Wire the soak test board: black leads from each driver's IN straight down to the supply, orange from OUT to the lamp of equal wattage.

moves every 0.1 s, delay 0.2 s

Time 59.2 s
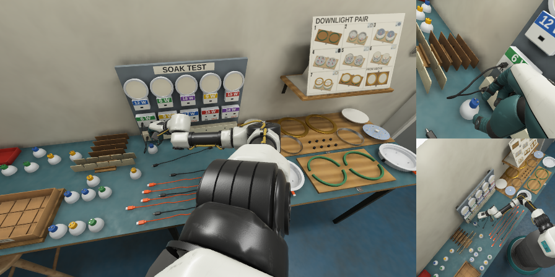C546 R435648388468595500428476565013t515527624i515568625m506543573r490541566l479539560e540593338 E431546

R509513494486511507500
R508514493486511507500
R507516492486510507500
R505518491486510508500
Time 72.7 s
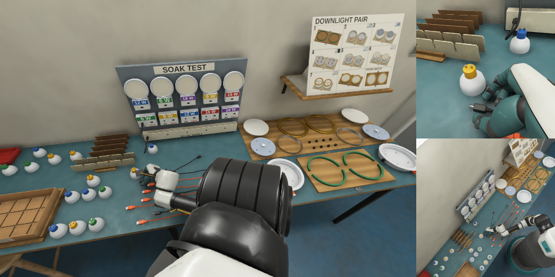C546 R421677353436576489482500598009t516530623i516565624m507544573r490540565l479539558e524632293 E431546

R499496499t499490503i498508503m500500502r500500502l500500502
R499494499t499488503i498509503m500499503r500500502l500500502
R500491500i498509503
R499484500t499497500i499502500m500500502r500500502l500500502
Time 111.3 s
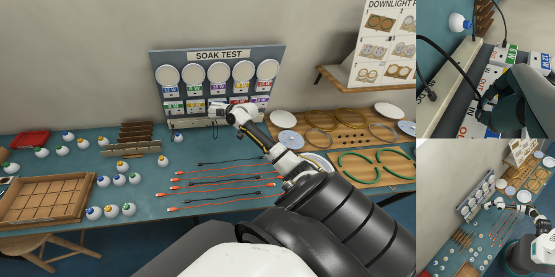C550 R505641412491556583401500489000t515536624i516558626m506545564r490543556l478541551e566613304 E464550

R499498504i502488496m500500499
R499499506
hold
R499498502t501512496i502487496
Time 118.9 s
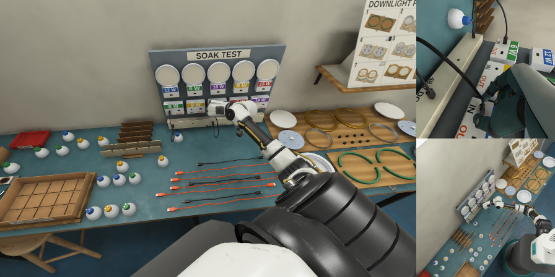C550 R504641415491556582401499489011t515528625i515565626m506544574r490540566l479539559e563612306 E464550

R500495494
R500494493
R500492490
R500491487
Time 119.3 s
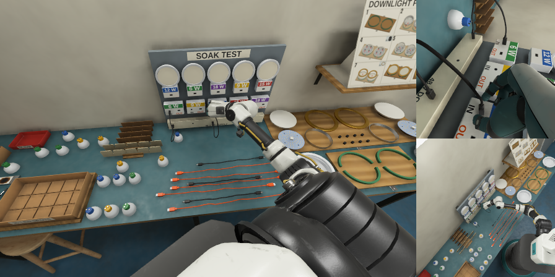C550 R504641414491556582401499489013t515527625i515567626m506544574r490540566l479539560e565612305 E464550

R499488482500498499500
R496487476500494498500
R491488467499489498500
R487491460498485497500
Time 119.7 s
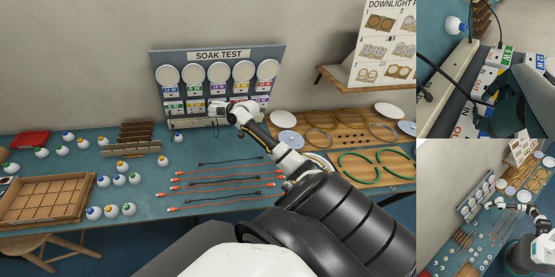C550 R504637409490556582401500488013t515527625i515567626m506544574r490540566l479539560e570611303 E464550

R484495457498482497500
R482499457498481497500
R482502458498480497500
R482503459499480497500
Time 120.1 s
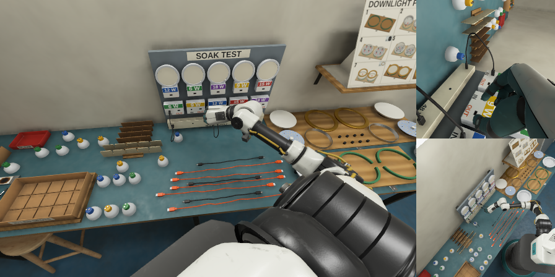C550 R499634393477558578405504469013t515527625i515567626m506544574r490540566l479539560e581603301 E464550

R483504460499480498500
R484505461498480498500
R485506462498480499500
R485506462499480500500
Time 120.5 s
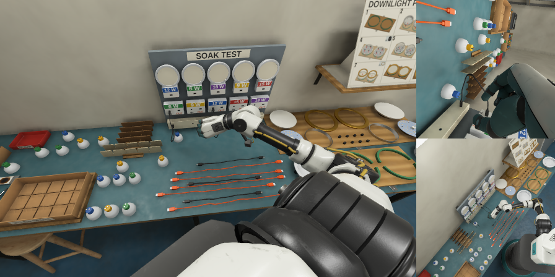C550 R492636376458561568418507443013t515527625i515567626m506544574r490540566l479539560e585599301 E464550

R487507462499480500500
R488507463498480500500
R489507463498480500500
R490508463499480501500
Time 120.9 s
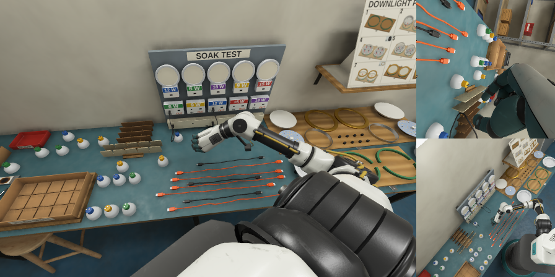C550 R485639359441562552438506422013t515527625i515567626m506544574r490540566l479539560e584601300 E464550

R492509464499480502500
R493509465498481502500
R493510465498481502500
R493512464499480502500
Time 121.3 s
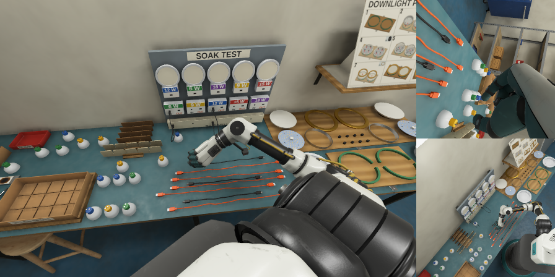C550 R481643343428562532463504407013t515527625i515567626m506544574r490540566l479539560e580607297 E464550

R494515464499480503500
R495519466499481503500
R496524469498483502500
R497526474498486502500
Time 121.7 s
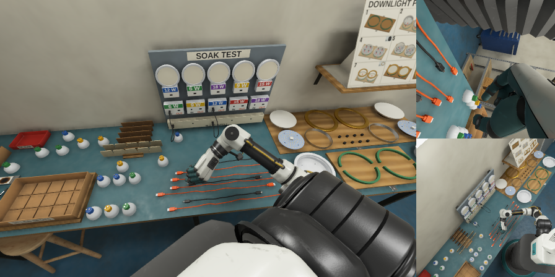C550 R479648327420559509490502400013t515527625i515567626m506544574r490540566l479539560e572616291 E464550

R498524483499491501500
R499520490500495500500
R500511496
hold
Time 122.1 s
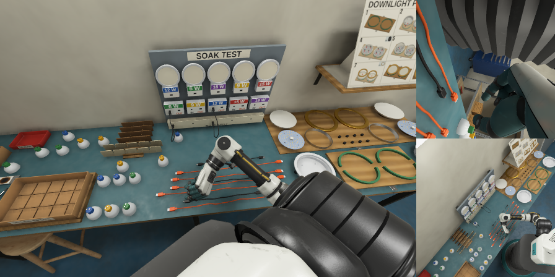C550 R478659315417556491510500401013t515527625i515567626m506544574r490540566l479539560e562625283 E464550

hold
hold
hold
hold
R498499500
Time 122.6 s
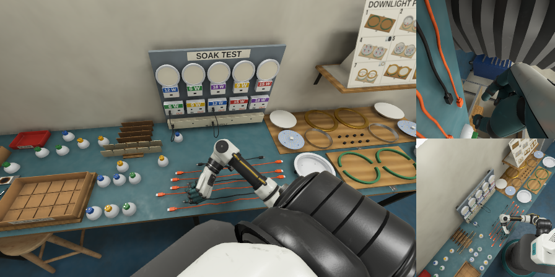C550 R478662314418556490512500401013t515527625i515567626m506544574r490540566l479539560e560626282 E464550

R498499501
hold
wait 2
R499510499t500504499i500496499l500500499
R499521499t501509498i501491498m500500498r500500498l500501498
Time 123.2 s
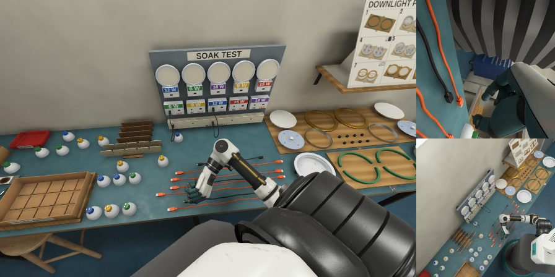C550 R478662315418556490512500401013t515527625i515567626m506544574r490540566l479539560e560626282 E464550

R498528499t500504499i500496499m500499500r500500499l500501500
R498528500t501507498i501493498m500500498r500500498l500500499
R499523499t499496501i499504501m500500501r500500501l500500501
R500516499
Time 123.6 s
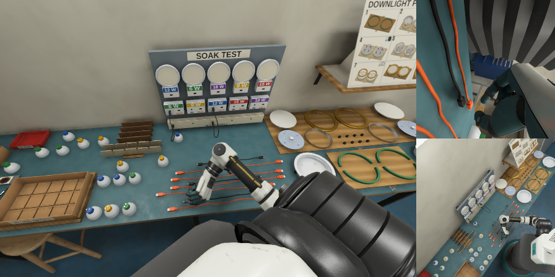C550 R477670315418556490512500401004t515533623i516560624m506544573r490540565l479539559e556628280 E464550

R500508500l500500501
Rt500498501
Ri500502500
Rt501499500
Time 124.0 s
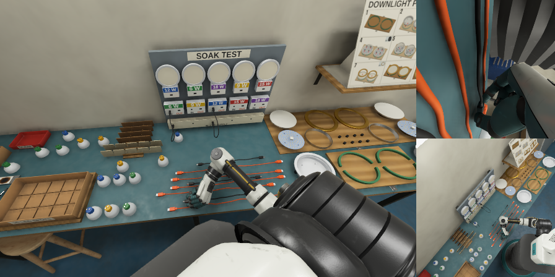C550 R477677315417555490512500401008t514530624i515563625m506544574r490540566l479539559e552630279 E464550

Rt501506500i500497501
Ri500498501
Ri501496500
Rt501505500i501493500
Rt501505500
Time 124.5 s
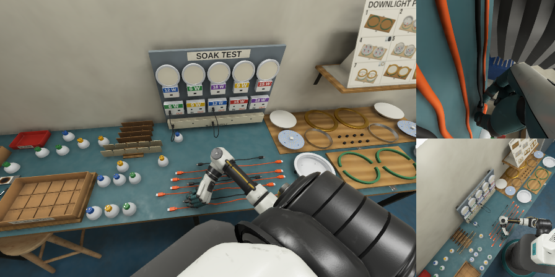C550 R477677315417555490512500401005t514533625i515563626m506544574r490540566l479539559e552629279 E464550

Rt500505500i501493500
Rt500503499i501494498
Rt501507497i502489496m500500499r500500499l500500499
Rt502512495i503484494m500500497r500500497l501500497
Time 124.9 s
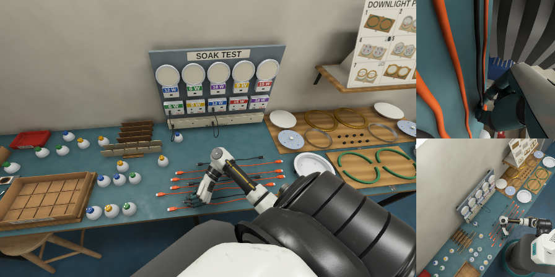C550 R477677315417555490512500401001t515536625i515561627m506544574r490540566l479539559e552629280 E464550

Rt502512495i503483494
Rt501511496m500500497r500500497l501501497
Rm500500497r500500497l501500498
Rm500500497r500500497l500500498
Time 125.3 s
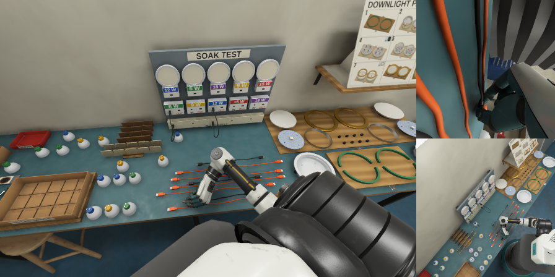C550 R477677315417555490512500401000t515538624i515560626m506544572r490540563l479539557e552630280 E464550

Rm500500497r500500497l500500498
hold
R499500501t501513496i503481493m500500497r500501497l500501498
R501490502t502514495i504480492m500500497l500501498
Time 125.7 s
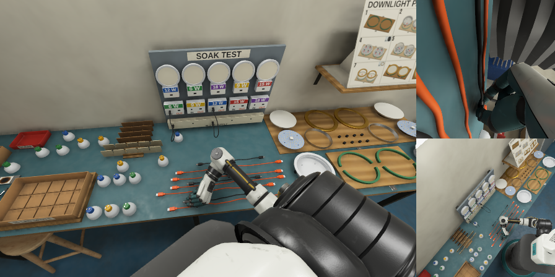C550 R477677315417555490512500401000t515538624i515560626m507544568r490540560l479540554e552629280 E464550

R503478505501502499500t502515495i504480492m500500497
R509468512500505499500t502514495i503484494m500500497r499501499l500501499
R516465518500509498500t502513496i501486495m500501498l500501499
R518466526501513497500t502515495i501484494r499501499
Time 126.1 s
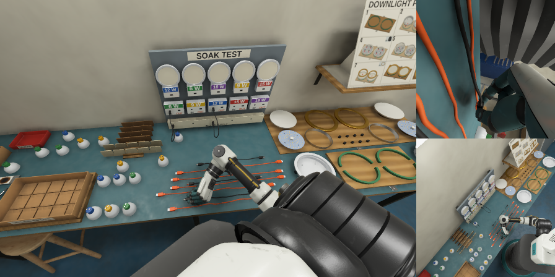C550 R479671316418556492510500401000t515537624i518558626m507544564r491541557l479541552e556628280 E464550

R516469532501517496500t503516494i502482493r500501499
R512473536501519497500t503518494r500502499
R509477536501519497500
R507482537501519498500
